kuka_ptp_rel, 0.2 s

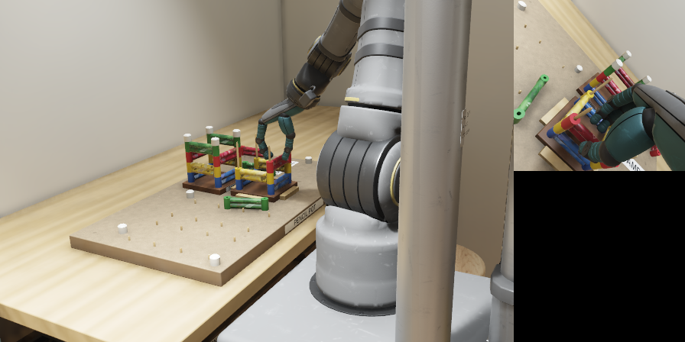R joints 101 17 48 113 30 41 -80, 356 -285 910, -1 2 -100, 100 5 0, 24, tips 12 21 104, 18 57 105, 3 58 106. Torso joints 476. Base. Camera -195 656 1230, 51 -80 -31, -85 -52 -5

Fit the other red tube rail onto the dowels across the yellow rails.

PTP_REL {A1 0.67, A2 -4.38, A3 0.03, A4 -3.34, A5 0.95, A6 6.34, A7 2.61}
GRIP(24.3)
